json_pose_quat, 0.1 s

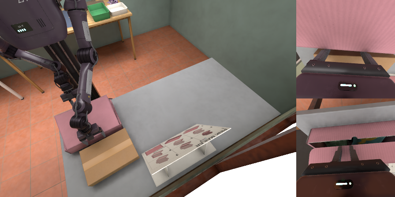R 283 -39 118, 61 -1 -79, 2 100 0, 24. L 525 -9 65, 11 0 -99, 1 100 0, 99. Base. Camera 929 186 885, -51 23 -83, 47 88 -4
{"right": {"position": [0.283, -0.039, 0.118], "rotation": [0.321, 0.008, 0.947, -0.003], "gripper": 0.024}, "left": {"position": [0.525, -0.009, 0.065], "rotation": [0.056, 0.007, 0.998, 0.001], "gripper": 0.099}, "base": [0.000, 0.000, 0.000]}

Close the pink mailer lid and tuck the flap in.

{"right": {"position": [0.289, -0.040, 0.114], "rotation": [0.320, 0.008, 0.947, -0.003]}, "left": {"position": [0.523, -0.009, 0.065], "rotation": [0.054, 0.009, 0.999, 0.001]}}
